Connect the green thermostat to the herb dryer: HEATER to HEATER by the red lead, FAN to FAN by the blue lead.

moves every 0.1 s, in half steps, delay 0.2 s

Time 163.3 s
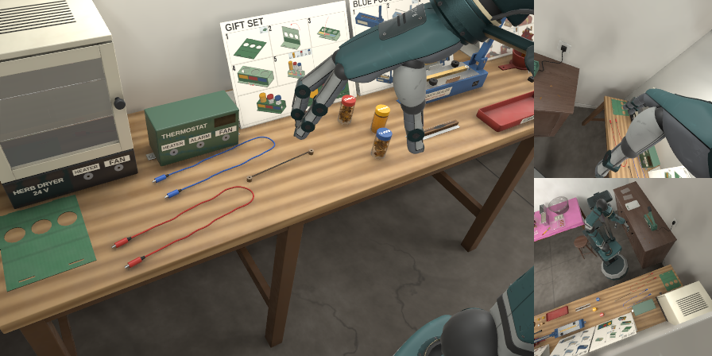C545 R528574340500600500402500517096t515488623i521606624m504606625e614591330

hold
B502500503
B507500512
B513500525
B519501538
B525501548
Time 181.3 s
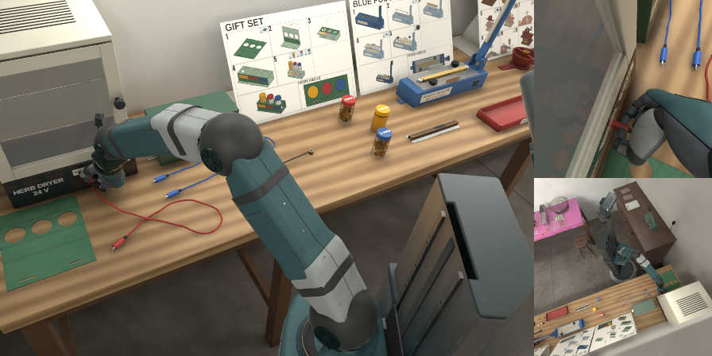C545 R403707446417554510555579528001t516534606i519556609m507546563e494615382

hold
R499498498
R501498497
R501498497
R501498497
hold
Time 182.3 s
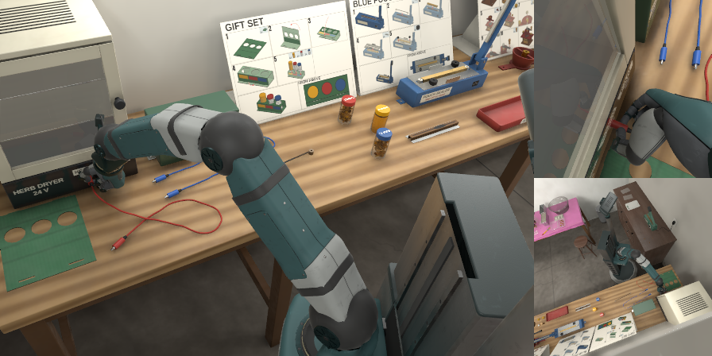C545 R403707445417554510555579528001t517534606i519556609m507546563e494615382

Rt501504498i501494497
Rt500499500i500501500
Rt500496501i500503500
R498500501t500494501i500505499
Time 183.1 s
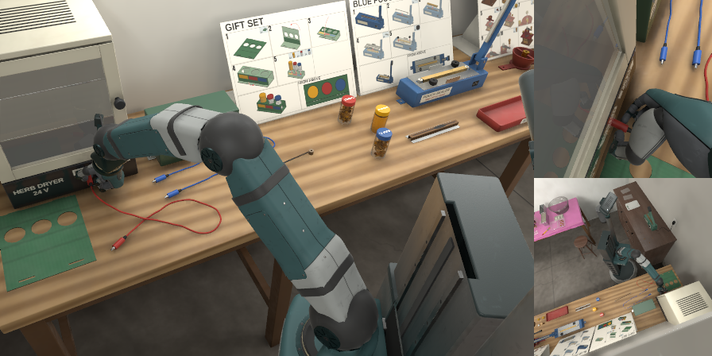C545 R403706445416554510554579529011t518528607i518562608m507545564e494615382

R506498498t500502499i500498500m500499505
R511492495t500501500m500499504
R519486489
R527484487
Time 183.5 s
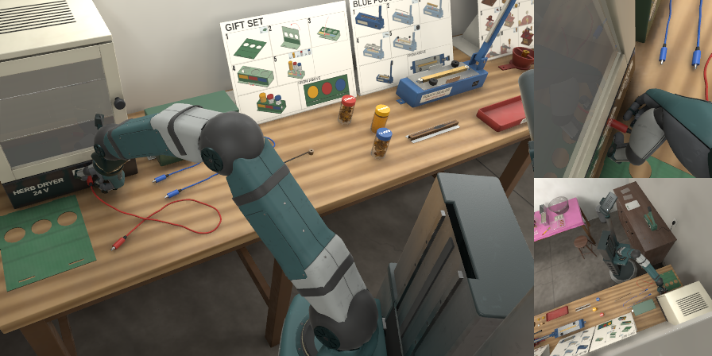C545 R403706445416554510554579529016t517526606i517569607m507544572e494614381

R530484480505488497500
R530484473511474495500
R531486467517462493500
R530490463522454490500
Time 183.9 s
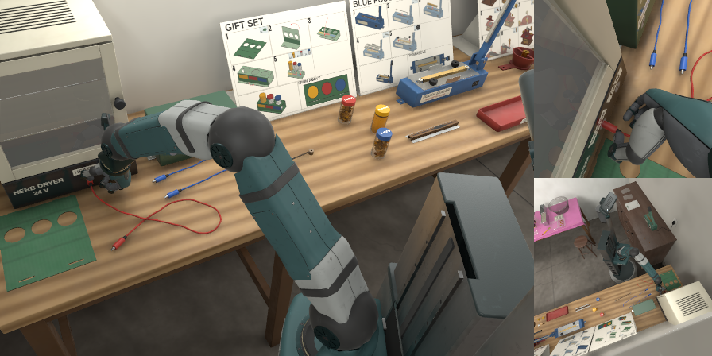C545 R409703442417554508554578532015t517526606i517568607m507544574e498610379

R531492457525446488500
R529492454529442485500
R528494452529440485500
R528498452530440487500
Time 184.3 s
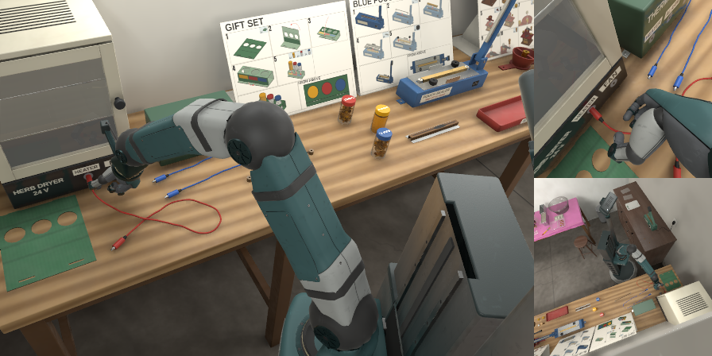C545 R416701434421560490544567560015t517526606i517568607m507544574e505603374

R526498453532442486500
R524498453530442484500
R520502455530442484500
R520504455532442486500
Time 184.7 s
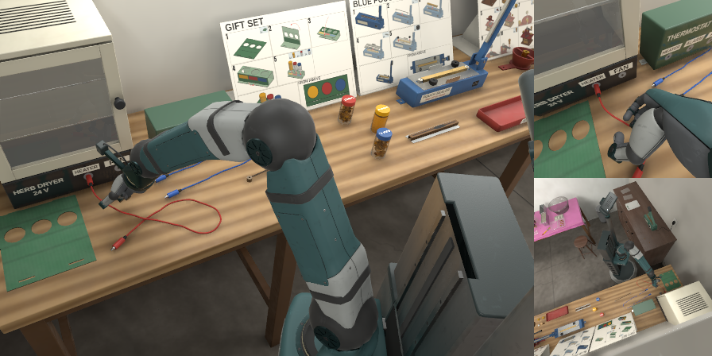C545 R423701423435572473516547587015t517526606i517568607m507544574e511599368

R519506456533442485500
R517508457533442485500
R514512459533442485500
R512514463533444485500
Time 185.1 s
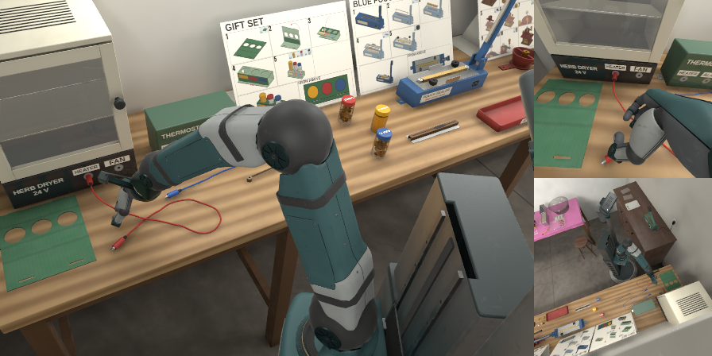C545 R428702414457585469480525595015t517526606i517568607m507544574e516596364

R509516470530452487500
R506518477527460489500
R503518483520468491500
R501514490514478493500
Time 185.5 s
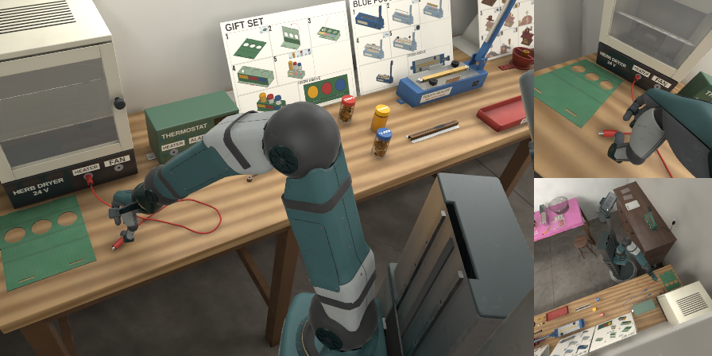C545 R432705407477595478446506584015t517526606i517568607m507544574e517595362

R498508494
R499504498502496499500
hold
hold
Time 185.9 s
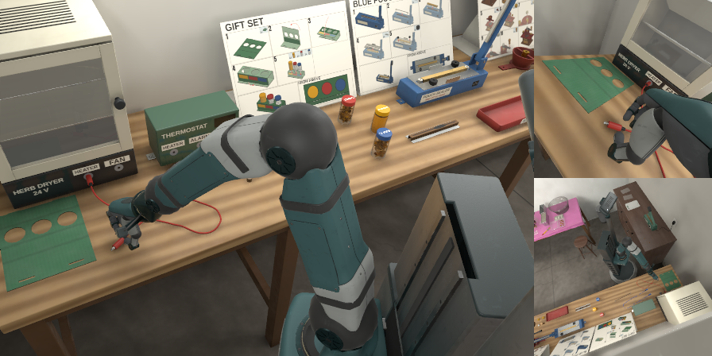C545 R433708405485598486432500573015t517526606i517568607m507544574e516595361

R493504504
R489510509500502500500
R488520511
R489524509
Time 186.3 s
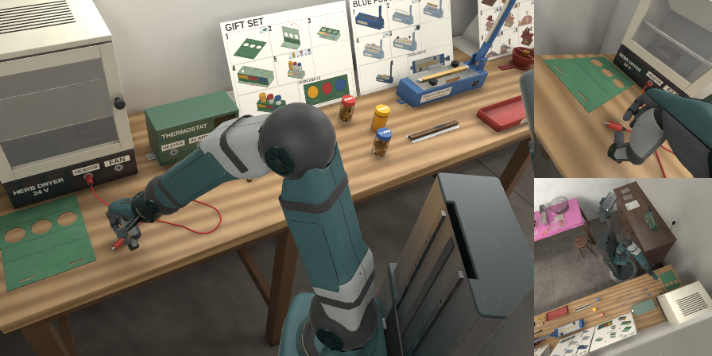C545 R433708405485598486431500573015t517526606i517568607m507544574e515595362

R494524506
R498520504
R499514503
R498510501
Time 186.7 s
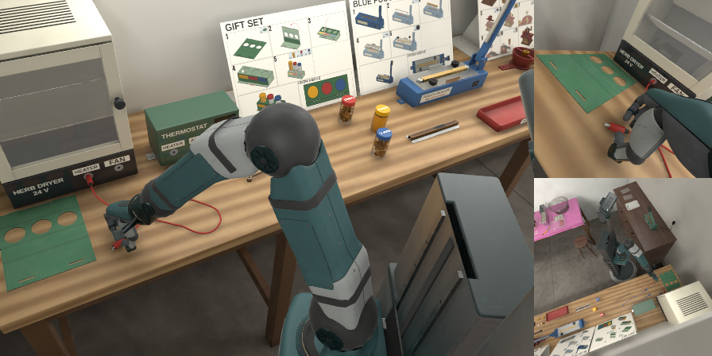C545 R430713407485598486432500573015t517526606i517568607m507544574e511598365

R500506500
hold
hold
R500502500t500504500i500496501
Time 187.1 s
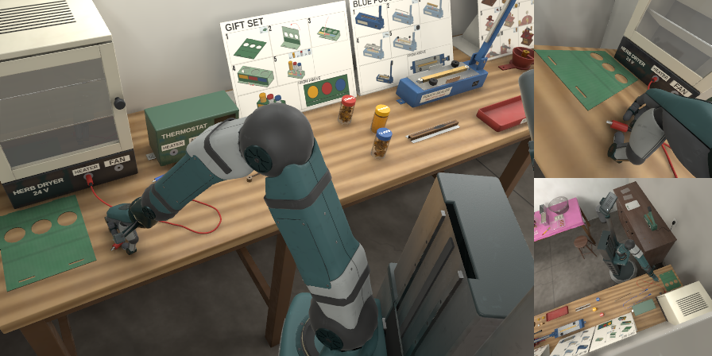C545 R430716408485598486432500573015t517526606i517568607m507544574e510599366

hold
Ri500495500
Rt500503500i500495500
Ri500495500
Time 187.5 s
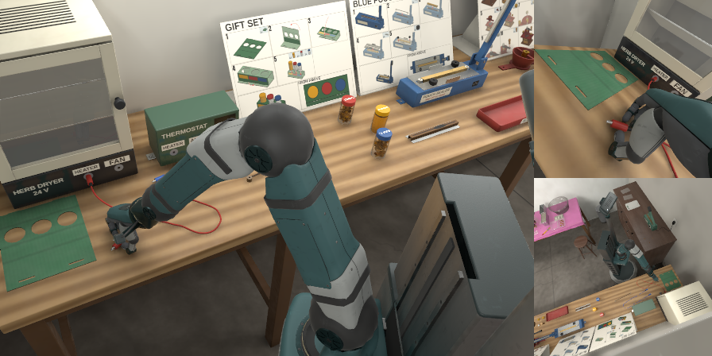C545 R430716408485598486432500573010t517529606i517565608m507544574e510599366

Rt500502500i500495500
Rt500502500i501495500
Rt500503500i501495500
Rt501500500i500499500
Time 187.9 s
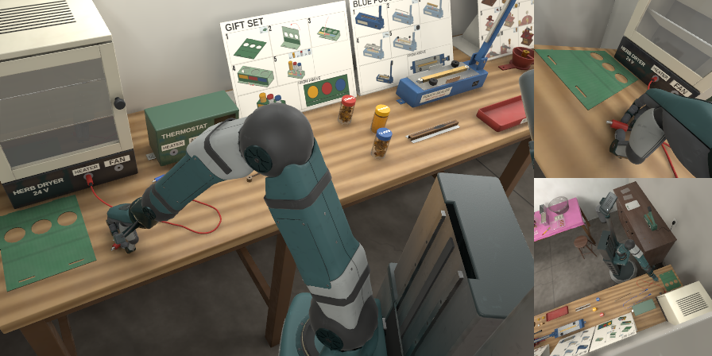C545 R430716408485598486432500573005t517532606i518559608m507544574e510599366

Rt501506497i501494496m500500499
Rt501513493i502488492m500500497
Rt502518490i504484489
Rm500500497
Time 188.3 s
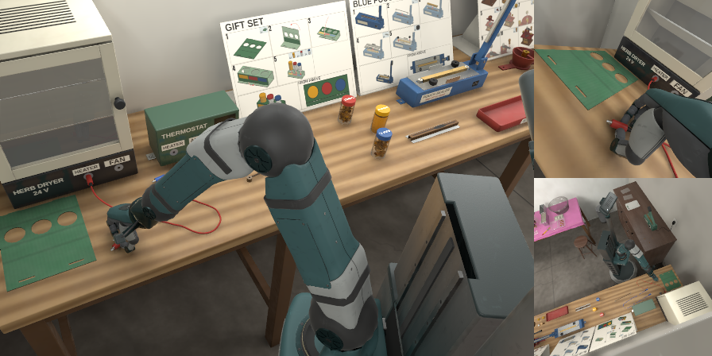C545 R430716408485598486432500573002t518533606i519557607m507544573e509599366

R500498500t501514493i503487493m500500497
R501490502t501509496i502490496m500500497
R503478505498502501500t500507497i501492497m500500497
R509466511494510502500m500500497
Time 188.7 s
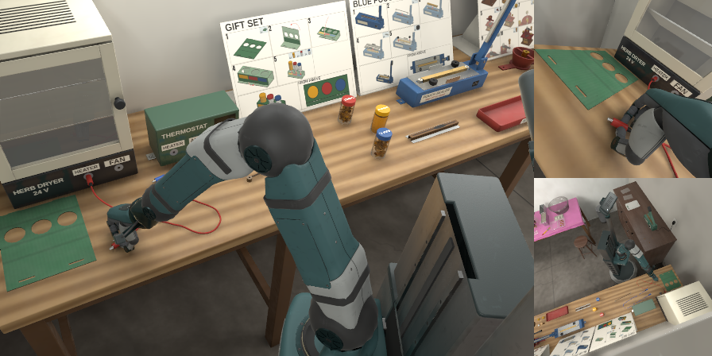C545 R430716408485598486432500573000t518535606i519556607m507544569e509599366

R518458519487520502500m500500497
R526458531479534502500
R533462538473546503500i502491495m500500497
R537470545469554504500
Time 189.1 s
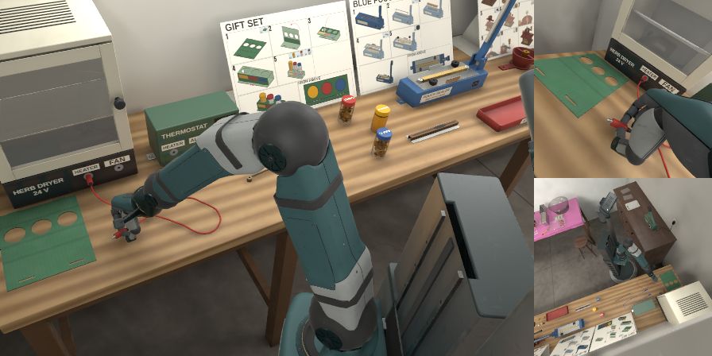C545 R433708410482597481440505580001t518534606i518556608m507544565e514596364

R542474551469558504500t500509495i502490494m500501498
R544482555469560504500t501511494i502488492
R545486556470562506500t501513493i503486491
R545492559472564505500t502515492i503485490
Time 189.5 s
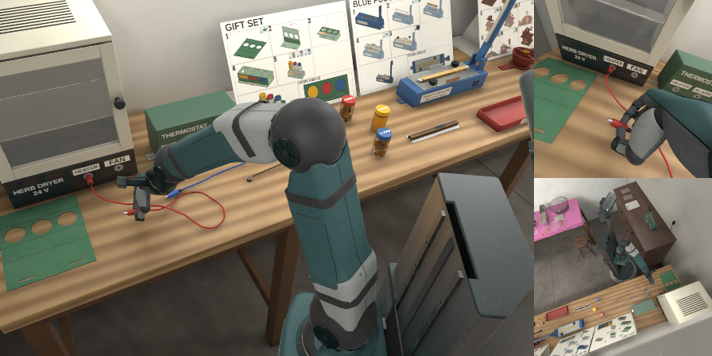C545 R440702419469590470476524594001t518534606i519556608m507544563e519595364

R545496559472564505500t502517490i502484489
R543502560473562503500i503483489
R541506561473562503500t502517490
R538510564475564502500
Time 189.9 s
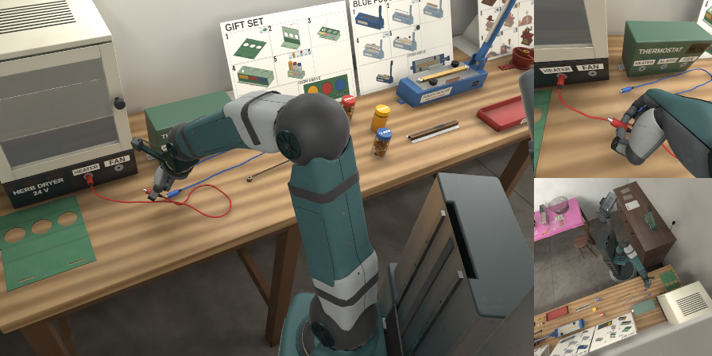C545 R448700431451582470519544588001t518535606i519556607m507545562e521595367

R536512565475564502500
R533514567478566503500
R529518568479564502500
R519520564481556501500
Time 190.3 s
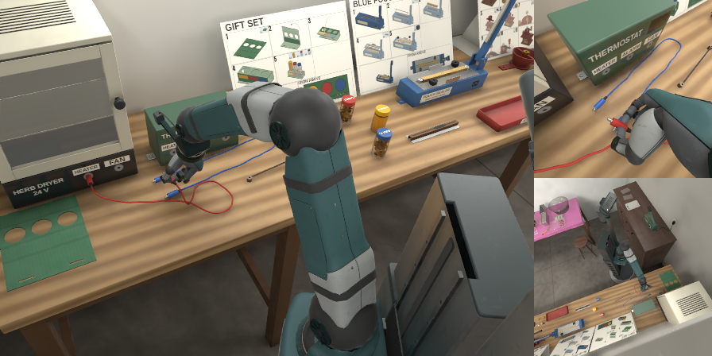C545 R454702445438576482554559560001t518535606i519556608m507545562e519598374

R510518561484548498500
R500514550490532499500
R495510539496518501500
R496506522
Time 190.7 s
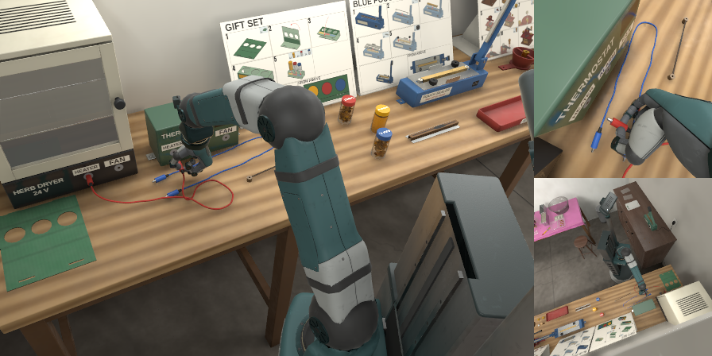C545 R457706459434575497572564527001t518535606i519556608m507545562e516604384

R498502508500502500500
Rt502516491i503485490
Rt501512494i502488493m500501499
R500500500500498500500t500507496i501492495
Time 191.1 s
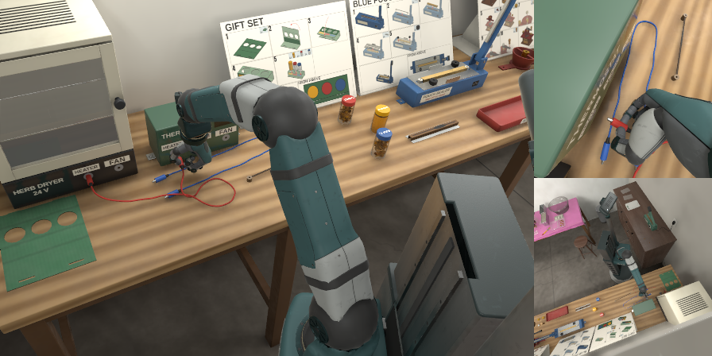C545 R456707463434575500573565522001t518535606i519556608m507545562e514607388

R496500505498494497500
R493500512494490494500i502492495
R492500517493488493500m500499501
R494500516493488493500
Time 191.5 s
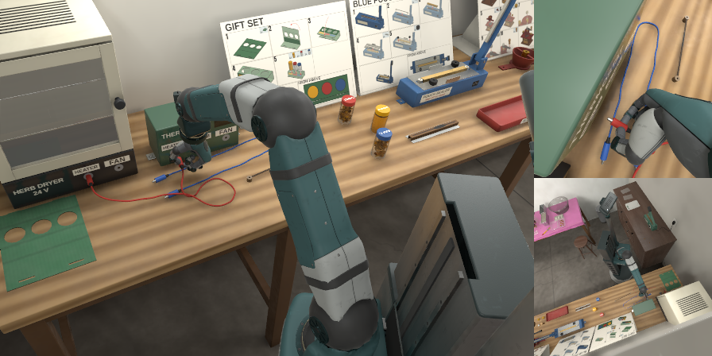C545 R456707464435576497573564523001t518534606i518556608m507546562e513607389

R495500513495490496500
R493500512498494497500
R494500509
R496500508500500500500
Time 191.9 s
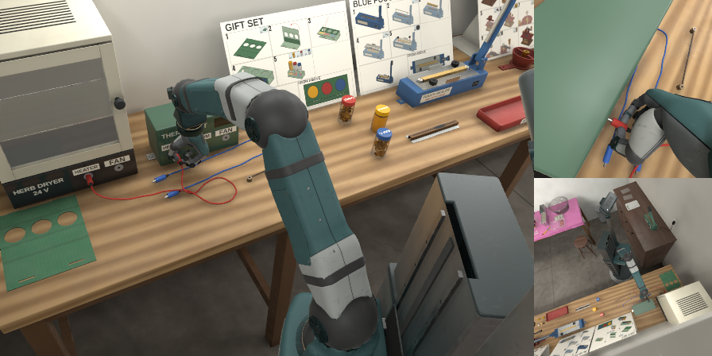C545 R455707466439578489574562526001t518535606i520556608m507545563e511612393

R496500508
R496498508
R497500507
R497500507t501509496i501490494
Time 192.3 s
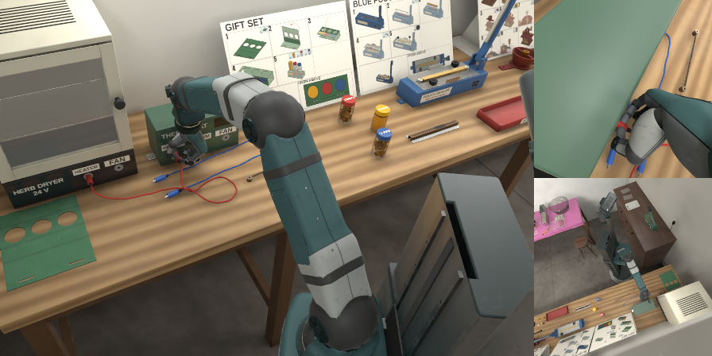C545 R454707468439578488574562526001t518535606i520556608m507545563e510613395

R497500507t501511495i502488493
Rt502513493i503486491
Rt502514492i503485490
Rt503516491i504484489
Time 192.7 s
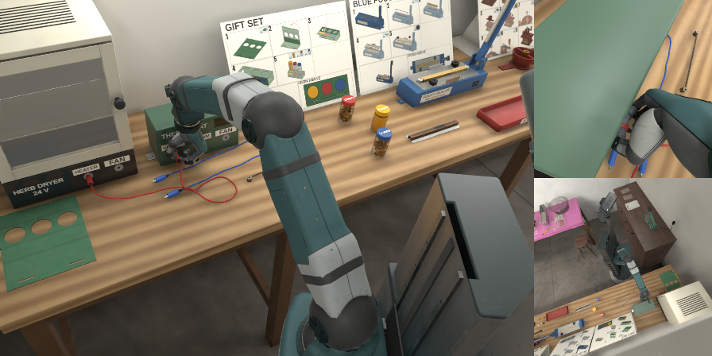C545 R453707469439578488574562526001t517535606i518556608m507545563e510614396

R498498504t503517490i504483488
R496498508t503518490i504482488
R495498511
R492498513
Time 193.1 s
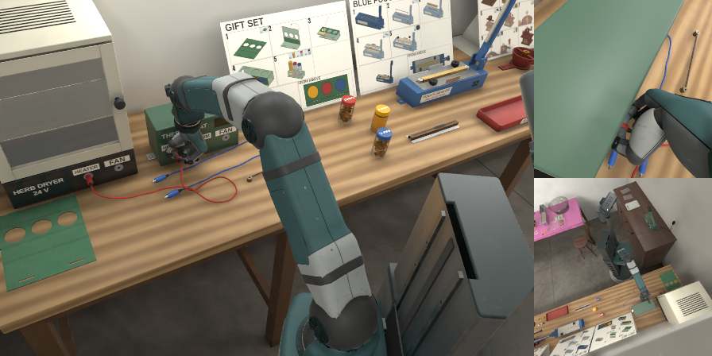C545 R453707469439578488574562526000t517535606i519556608m507545563e510614396

R492496513
R491498516
R491498516
R492498513
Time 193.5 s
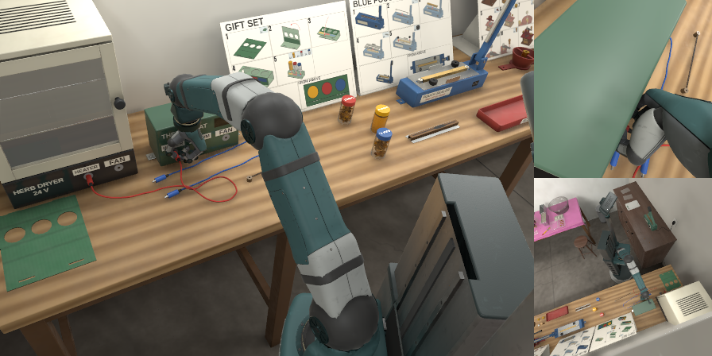C545 R453707470439578488574562526000t516535605i519556608m507545563e509615396

R492498510
R494498509
hold
R498498504
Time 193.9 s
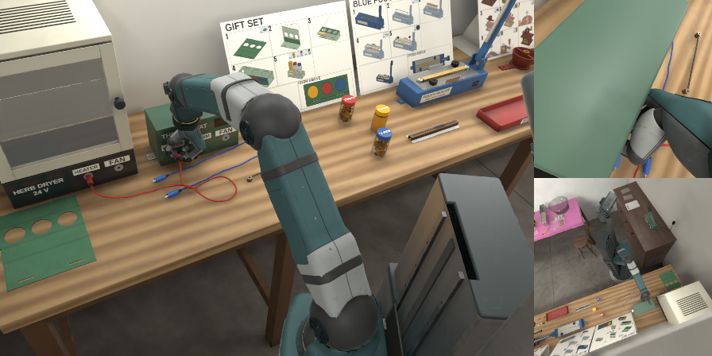C545 R452707471439578488574562526000t515536605i519556608m507545563e509616397

R498498501
hold
hold
R499498498
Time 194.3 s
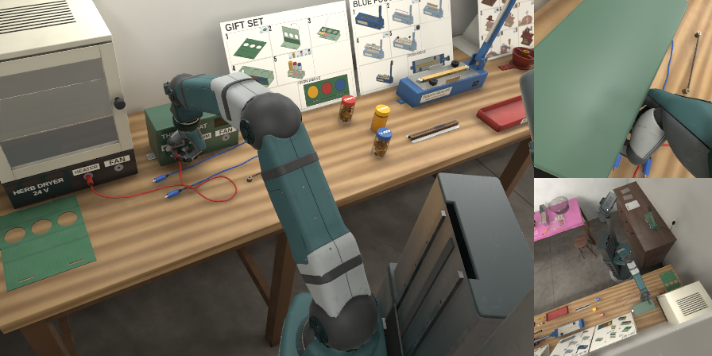C545 R452707471439578489574562526000t516536606i519556608m507545563e509615397

R502498496
R502498496
R502498496
hold
hold
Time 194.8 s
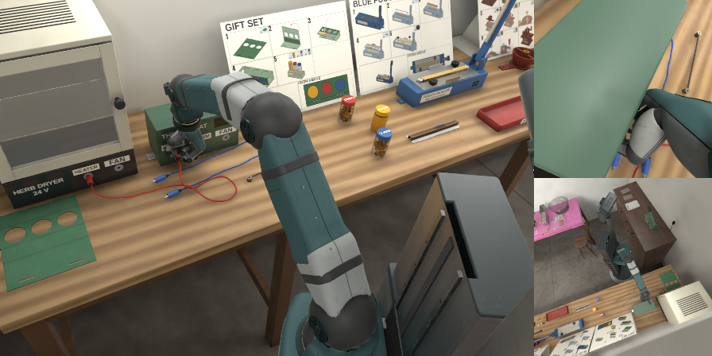C545 R452707470439578488574562526000t517535606i519556608m507545563e509615396

R502500499t502509496i502490495
R500500500t499500500i500499500
Rt500498500i500502500
Rt500496500i499504499
